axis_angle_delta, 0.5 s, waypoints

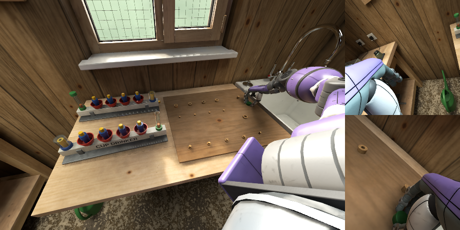R 243 -775 23, 0 0 -100, 94 -34 0, 19, tips 16 31 124, 24 64 125, 6 66 125, -10 40 61. L 399 361 340, 0 0 -100, -100 0 0, 96, tips 15 12 123, 21 -106 124, 4 -106 125, -13 -107 122. Base. Head -44 44. Camera 147 -56 473, 52 -50 -69, -69 -72 0

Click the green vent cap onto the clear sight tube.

right position: 1.4 4.1 2.9; rotation: 0.06 0.08 0.99 1.4; gripper: 0.5; thumb: 0.0 1.0 -0.2; index: -0.1 -0.5 -0.1; middle: 0.1 -0.6 -0.2; ring: 0.0 0.1 -0.5
left position: 0.0 0.0 0.0
base: 0.0 0.0 0.0
